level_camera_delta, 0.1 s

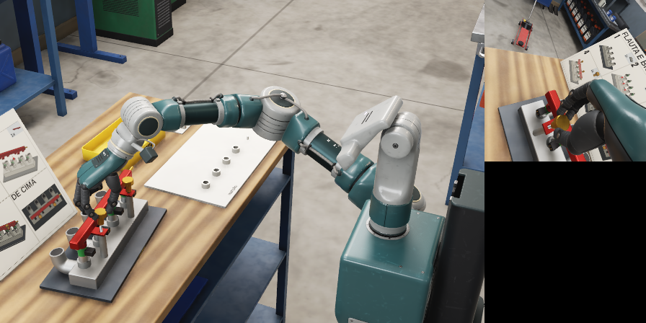R -293 881 1179, -3 100 0, -91 -3 -42, 18, tips 15 30 124, 24 62 125, 6 64 125, -10 43 56, -22 42 51. Base. Camera 1053, 0 54 84, 100 -1 0

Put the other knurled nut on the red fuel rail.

R499502501500500499485t502525491i498487495m500486494r500499500l501499501 B500500500
